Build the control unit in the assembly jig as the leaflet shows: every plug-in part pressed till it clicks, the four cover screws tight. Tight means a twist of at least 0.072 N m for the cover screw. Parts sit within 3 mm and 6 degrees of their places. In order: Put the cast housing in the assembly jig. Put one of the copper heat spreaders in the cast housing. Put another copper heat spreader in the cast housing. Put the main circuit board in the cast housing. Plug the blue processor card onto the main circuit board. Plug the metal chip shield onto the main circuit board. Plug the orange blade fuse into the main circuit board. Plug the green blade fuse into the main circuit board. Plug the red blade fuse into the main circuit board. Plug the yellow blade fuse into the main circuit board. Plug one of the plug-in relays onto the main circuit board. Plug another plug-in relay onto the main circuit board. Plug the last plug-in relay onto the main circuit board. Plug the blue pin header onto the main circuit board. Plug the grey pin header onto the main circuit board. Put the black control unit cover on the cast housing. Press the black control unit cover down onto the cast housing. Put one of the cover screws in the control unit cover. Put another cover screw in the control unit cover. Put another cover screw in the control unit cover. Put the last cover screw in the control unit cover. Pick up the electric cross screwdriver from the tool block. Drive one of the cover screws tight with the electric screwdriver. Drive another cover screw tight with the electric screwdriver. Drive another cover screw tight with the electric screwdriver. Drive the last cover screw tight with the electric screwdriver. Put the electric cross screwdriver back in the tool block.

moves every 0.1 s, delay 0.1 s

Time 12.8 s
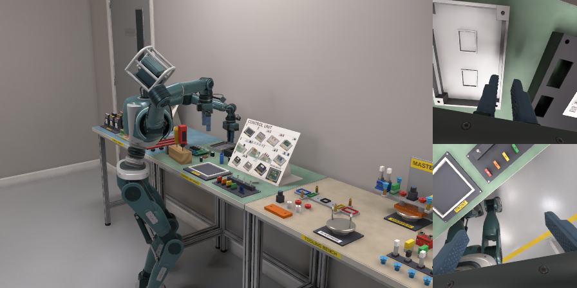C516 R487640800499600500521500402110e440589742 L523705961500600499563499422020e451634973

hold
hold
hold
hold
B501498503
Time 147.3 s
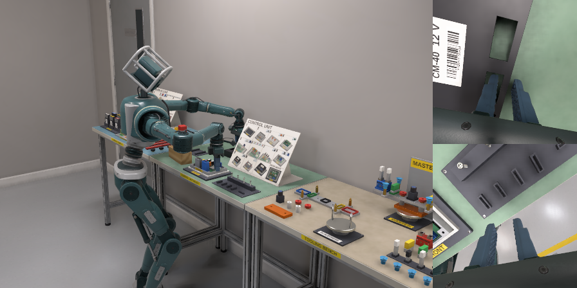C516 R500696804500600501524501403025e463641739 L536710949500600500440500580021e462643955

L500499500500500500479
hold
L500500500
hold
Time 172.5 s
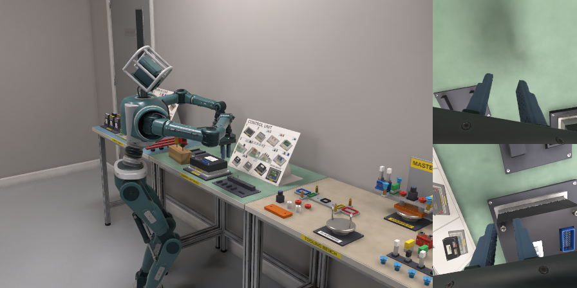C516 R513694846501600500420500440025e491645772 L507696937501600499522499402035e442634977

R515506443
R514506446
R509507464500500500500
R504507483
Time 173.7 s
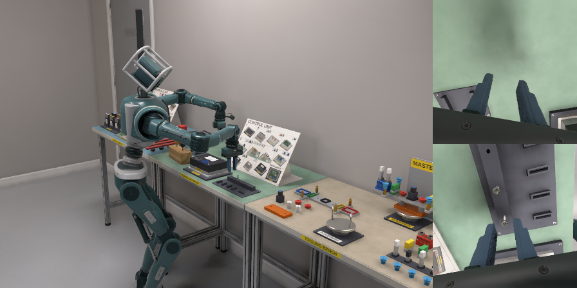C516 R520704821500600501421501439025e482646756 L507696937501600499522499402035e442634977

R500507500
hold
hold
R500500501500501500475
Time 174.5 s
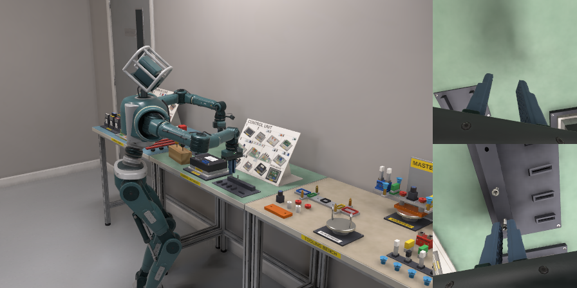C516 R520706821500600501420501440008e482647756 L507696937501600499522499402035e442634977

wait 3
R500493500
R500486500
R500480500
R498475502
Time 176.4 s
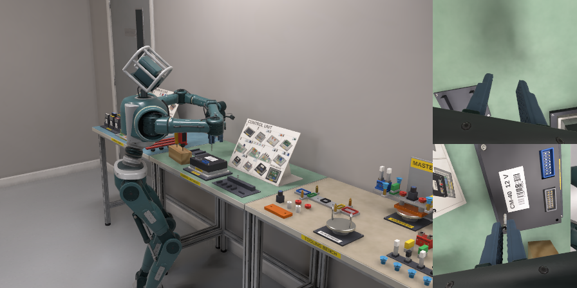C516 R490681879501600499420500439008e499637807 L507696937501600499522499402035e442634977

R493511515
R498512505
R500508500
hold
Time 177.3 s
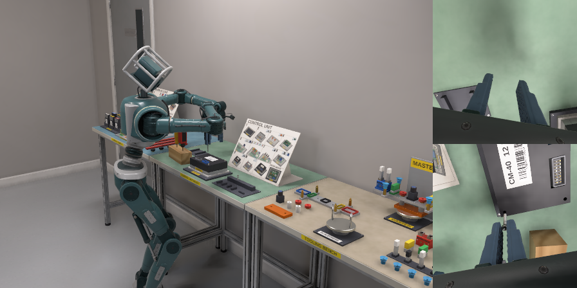C516 R487686884501600500420500439008e499640811 L507696937501600499522499402035e442634977

R500506501
R500506500
R500506500
R500506500
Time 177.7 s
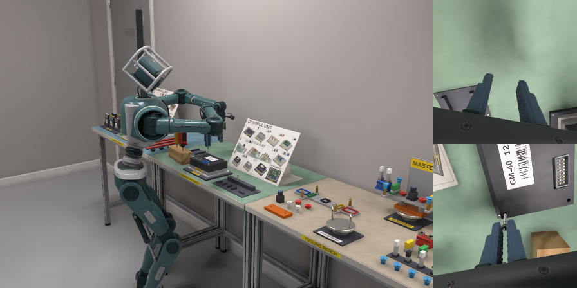C516 R487689885501600500420500440008e499641811 L507696937501600499522499402035e442634977

R500505500
R500504500
hold
hold
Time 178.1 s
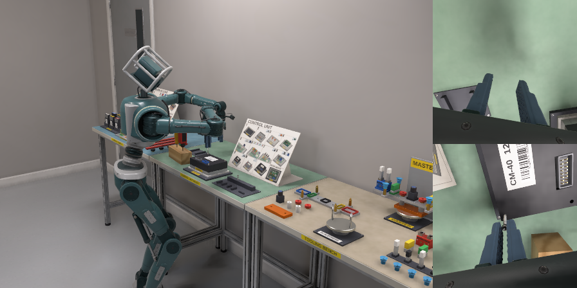C516 R487691885501600500420500439008e498642811 L507696937501600499522499402035e442634977

R500501500
R500510500
R500519499
R500520499
R499515500500499500510
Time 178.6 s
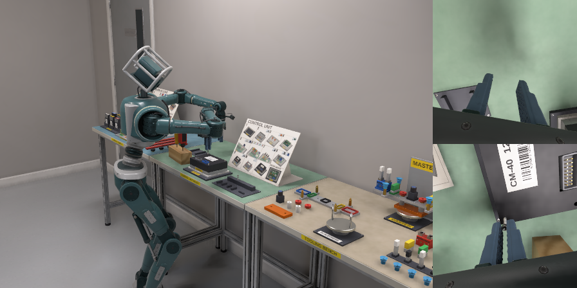C516 R487696885500600500420500440008e498645810 L507696937501600499522499402035e442634977

R500508500500499500506
hold
R500500500
R500499500
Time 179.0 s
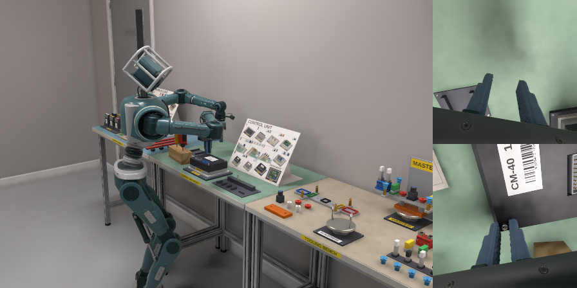C516 R487699885500600500421500439014e498646810 L507696937501600499522499402035e442634977

R500493500
R501487498500501500511
R505487490
R511490480500500500500
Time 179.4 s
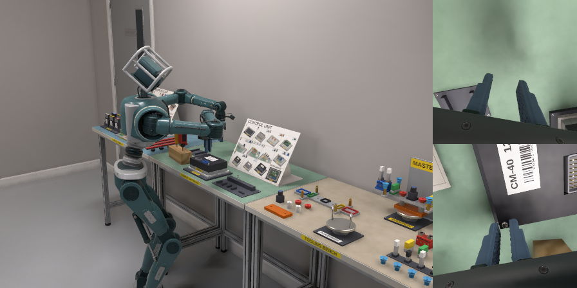C516 R488695884500600500420500440023e498644808 L507696937501600499522499402035e442634977

R519494466
R525498454
R528500449
R528501448
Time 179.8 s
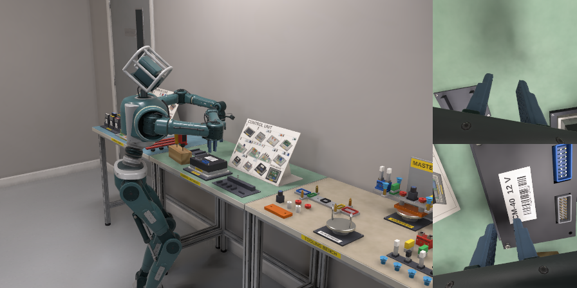C516 R497693867500600500420501439025e497643790 L507696937501600499522499402035e442634977

R528501448
R528501448
R528502449
R528503449
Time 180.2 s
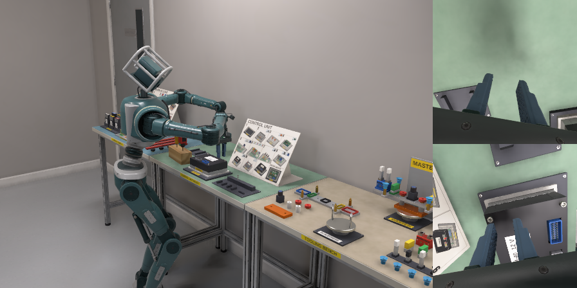C516 R509694845500600501421500439025e491643769 L507696937501600499522499402035e442634977

R528504449
R528504449
R527505449
R525505453
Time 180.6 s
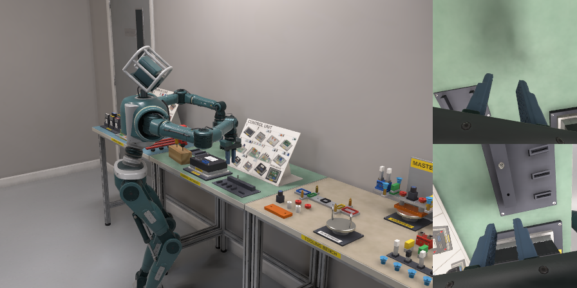C516 R522695823500600501421501439025e482643756 L507696937501600499522499402035e442634977

R517506468
R509507485
R503505495
hold
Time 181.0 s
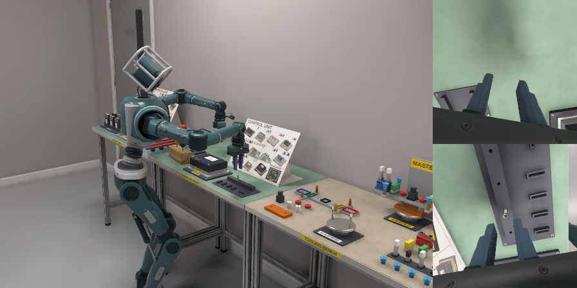C516 R528698811500600501421501439025e480643753 L507696937501600499522499402035e442634977

hold
hold
R499511501
R499520500
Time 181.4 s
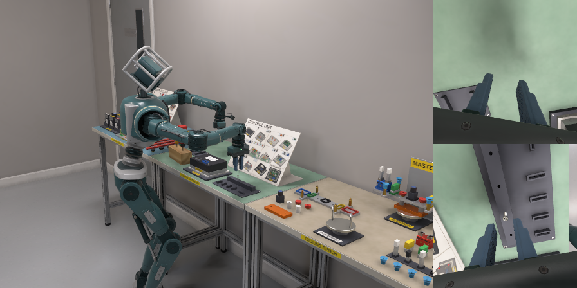C516 R528700811500600501421501439025e480644753 L507696937501600499522499402035e442634977

R499519500
R500513500
R500507500
hold
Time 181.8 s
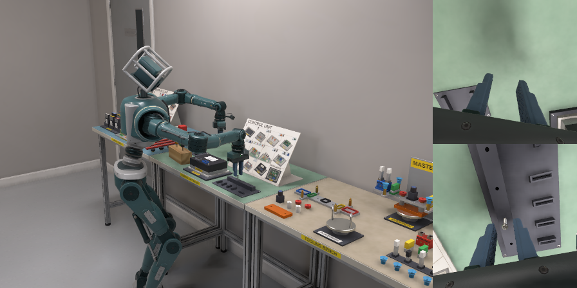C516 R528706811500600501420501439025e480646753 L507696937501600499522499402035e442634977

hold
R500500500500500500475
hold
hold
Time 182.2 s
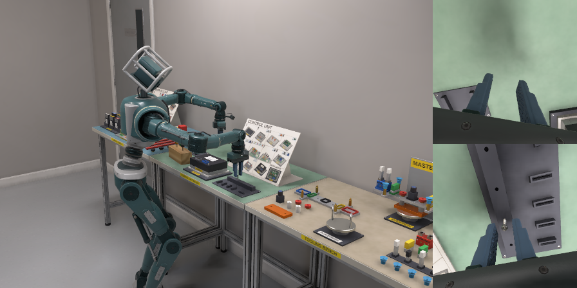C516 R528706811500600501420501439013e479646753 L507696937501600499522499402035e442634977

hold
hold
hold
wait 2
R500493500
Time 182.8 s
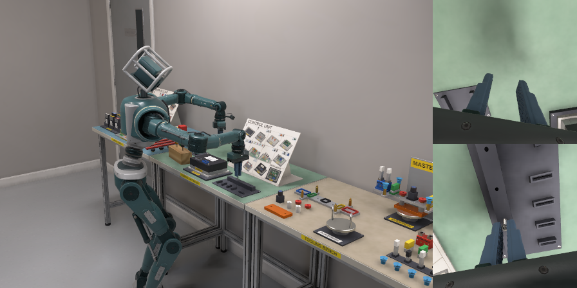C516 R528706811500600501420501439008e479646753 L507696937501600499522499402035e442634977

R500486500
R500479500e501490500
R498475502500500501500e502489501
R487475513e503490502
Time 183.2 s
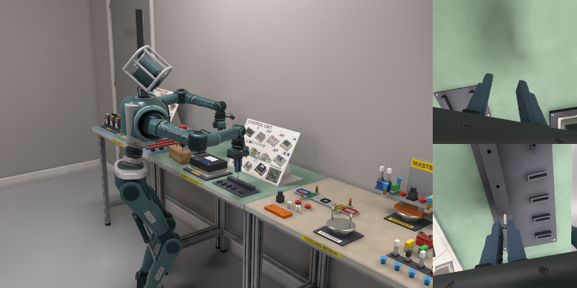C516 R527698811500600501420500439008e480643753 L507696937502600499522499402035e442633977

R473478525
R463480535
R457482540
R455485542
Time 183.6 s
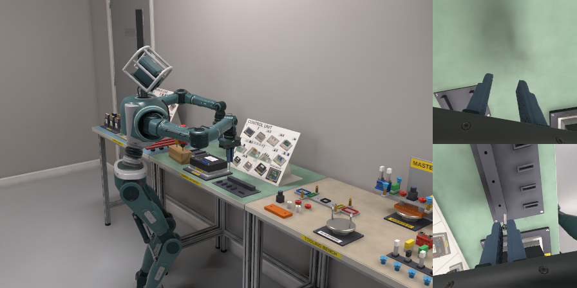C516 R512689825500600500421500439008e483640756 L507696937501600499522499402035e442634977

R454486542
R454487542
R454489543e520493535 Le500501500
R454492543e521492541
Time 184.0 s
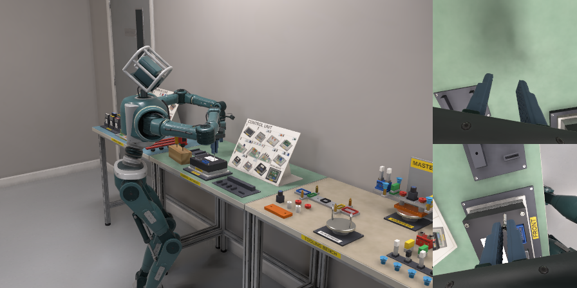C516 R492683843500600500421500439008e491638769 L507696937501600499522499402035e442634977

R453494544
R453495543
R456495542
R464501533 L500500500
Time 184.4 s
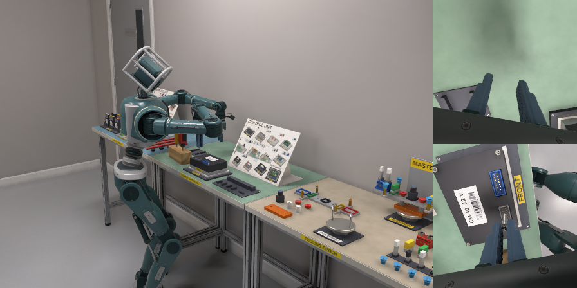C516 R472681861500600499421500439008e498635792 L507696937501600499522499402035e442635977

R475507523
R487511512
R496512504
R500508500
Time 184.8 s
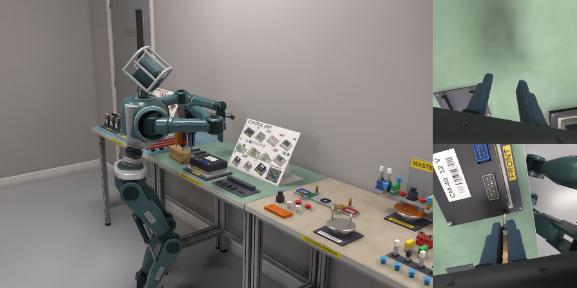C516 R465685867500600499421499439008e499637801 L507696937501600499522499402035e442635977

hold
hold
hold
R501502500
R501505500
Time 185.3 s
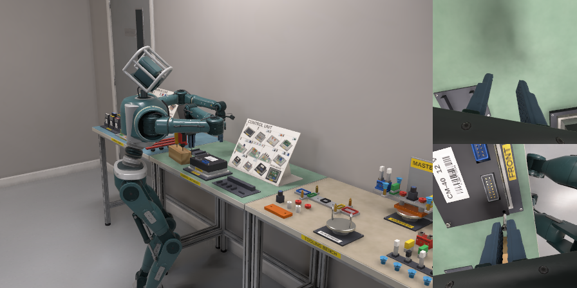C516 R465686867500600500421499439008e499638801 L507696937501600499522499402035e442635977

R501506500
R501506500
R500506500
R500506500
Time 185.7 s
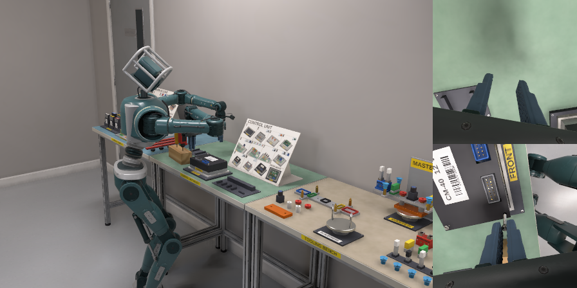C516 R465689867500600499421499439008e499640801 L507696937501600499522499402035e442635977

R500505500
R500505500
R500504500
hold
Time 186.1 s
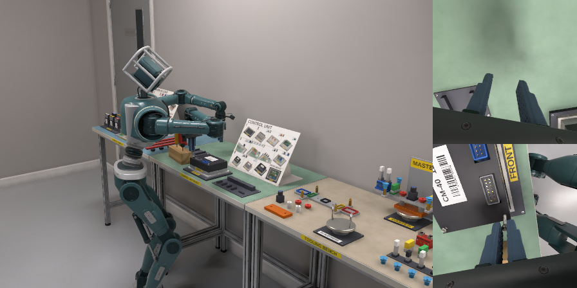C516 R465691867500600500421499439008e499641801 L507696937501600499522499402035e442635977

hold
R500510500
R500520500
R500520500
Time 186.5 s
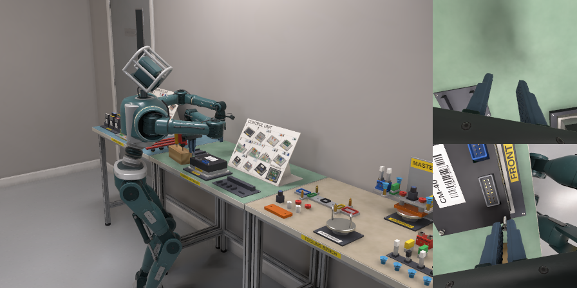C516 R465695867499600499421499439008e499643800 L507696937501600499522499402035e442635977

R500515500500500500510
R500508500500500500506
hold
hold
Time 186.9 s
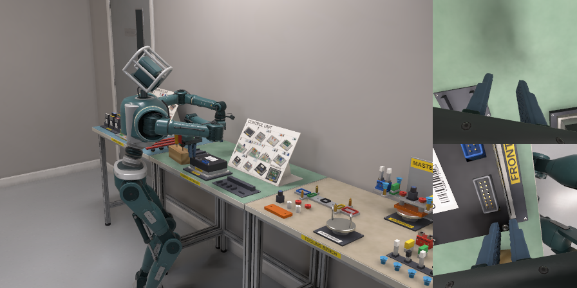C516 R465699867499600499421499439014e498646800 L507696937501600499522499402035e442635977

R500499500
R500493500
R500485501500500500540
R497475506500500500540
R494466513500501500540
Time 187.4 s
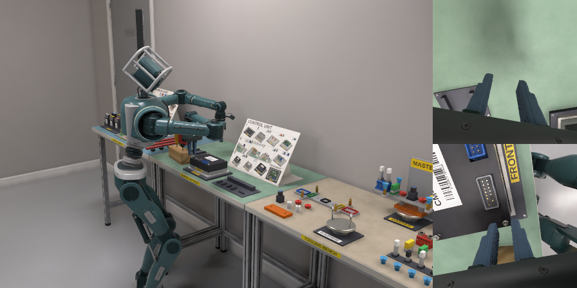C516 R465693868499600500421499439028e499642802 L507696937501600499522499402035e442635977

R491460522500502500539
R488456528500503500500
R486454531500504499500
R486454532500504500500e489459538
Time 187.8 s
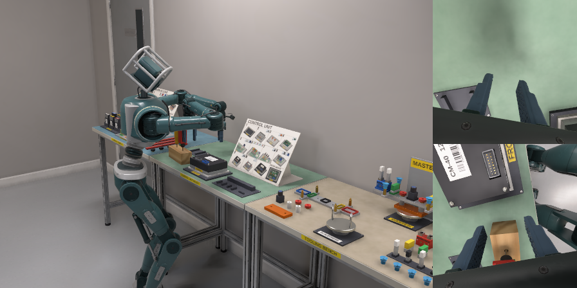C516 R461677878500600500418500442059e499634812 L507696937501600499522499402035e442635977

R485456535500504500500e485454535
R483460538500504500500e482463537
R481470541500504500500e479474540
R481480540500504500500e476473535
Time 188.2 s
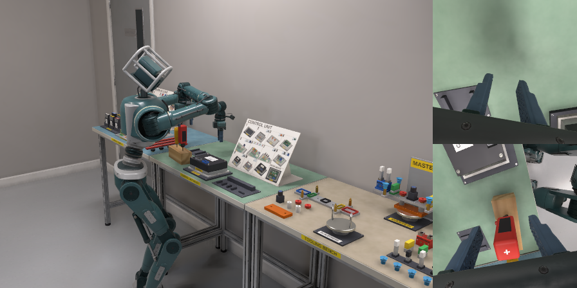C516 R452657896500600499414500448067e490614833 L507696937501600499522499402035e442634977

R487493528501503500500e482481522
R494503514
R499505504501501500500
hold
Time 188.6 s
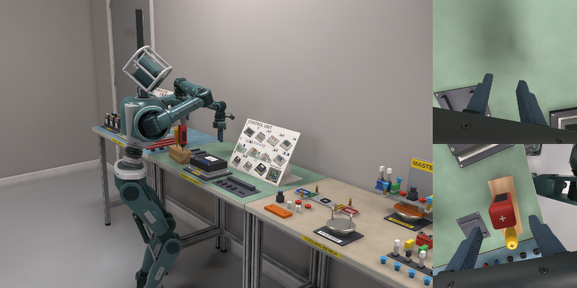C516 R449656904500600499413500451067e485610839 L507696937501600499522499402035e442634977

hold
hold
R501517500
R502535500500499500500
R501542500
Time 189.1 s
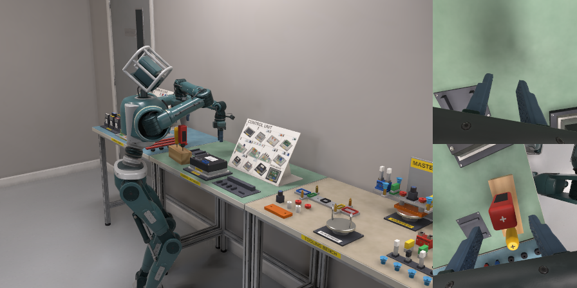C516 R449661904500600499413500451067e486613839 L507696937502600499522499402035e442634977

R500539500
R500532500
R500523500
R500512500
